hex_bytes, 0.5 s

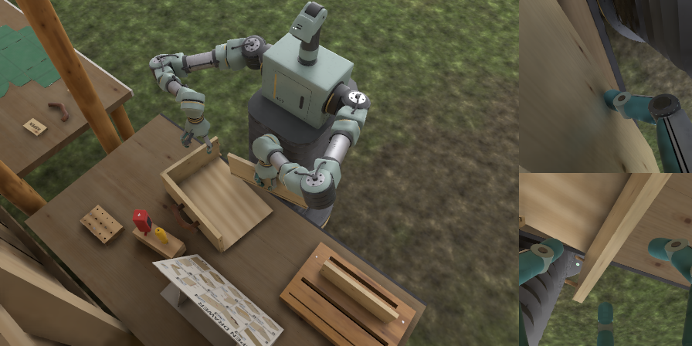R -212 1209 872, 0 100 0, -67 0 74, 90, tips 0 -53 146, 46 27 147, -46 26 147. L 61 1268 729, 7 100 0, 49 -4 87, 21, tips 0 6 143, 16 -19 151, -17 -19 151. Base. Camera 2141, 2 86 52, 100 -2 0

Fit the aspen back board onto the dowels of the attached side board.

8008048018008008005D5800800800800800800800800800A18875941845849A18DCF800800800800800800800800800800800800
